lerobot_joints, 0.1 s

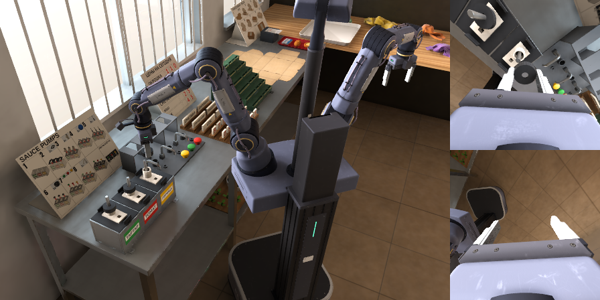R joints 42 -6 -20 87 -11 80 -62, 182 -567 377, 0 0 -100, 0 -100 0, 110. L joints 68 4 0 101 -8 57 25, 183 571 246, 1 -1 -100, 100 0 1, 45. Torso joints 579. Base. Camera -1102 655 1232, 75 -24 -62, -30 -95 0
{"right_j1.pos": 41.8, "right_j2.pos": -5.5, "right_j3.pos": -19.9, "right_j4.pos": 87.4, "right_j5.pos": -11.4, "right_j6.pos": 80.2, "right_j7.pos": -61.7, "right_grip.pos": 100, "left_j1.pos": 68.4, "left_j2.pos": 3.7, "left_j3.pos": 0.3, "left_j4.pos": 101.1, "left_j5.pos": -8.1, "left_j6.pos": 56.9, "left_j7.pos": 25.1, "left_grip.pos": 41, "t1.pos": 579.3, "forward.pos": 0.0, "left.pos": 0.0, "turn_left.pos": 0.0}

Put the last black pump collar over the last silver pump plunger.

{"right_j1.pos": 41.8, "right_j2.pos": -5.6, "right_j3.pos": -19.9, "right_j4.pos": 87.4, "right_j5.pos": -11.4, "right_j6.pos": 80.2, "right_j7.pos": -61.7, "right_grip.pos": 100, "left_j1.pos": 69.4, "left_j2.pos": 5.0, "left_j3.pos": -1.4, "left_j4.pos": 99.3, "left_j5.pos": -7.4, "left_j6.pos": 57.2, "left_j7.pos": 30.2, "left_grip.pos": 29, "t1.pos": 579.3, "forward.pos": 0.0, "left.pos": 0.0, "turn_left.pos": 0.0}
